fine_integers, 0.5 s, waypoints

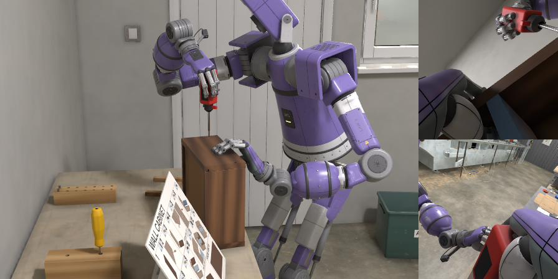R 364 -9 408, -24 9 -97, 22 98 4, 33, tips -5 21 121, 22 64 124, 5 74 126, -15 68 122. L 449 136 253, 94 -33 1, 2 4 -100, 10, tips 16 -34 125, 29 -58 126, 4 -58 125, -13 -58 121. Base. Camera 1387 1432 791, -55 -78 -29, -82 58 -1
36416,-948,40766,-3093,-28699,-963,3255,-455,2139,12073,2156,6421,12404,479,7367,12573,-1474,6774,12159,44884,13650,25302,-9939,14583,-14266,972,1626,-3368,12474,2913,-5837,12570,447,-5843,12464,-1344,-5779,12139,0,0,0

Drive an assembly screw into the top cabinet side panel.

36556,-944,40471,-2408,-28752,-1231,1788,1920,7132,9899,1994,4015,11339,420,5451,11808,-1243,5926,11938,44820,13563,25224,-9908,14624,-14228,0,2008,-7278,10471,1968,-3615,11460,464,-4960,12066,-1264,-5248,11938,-29,-4,-3
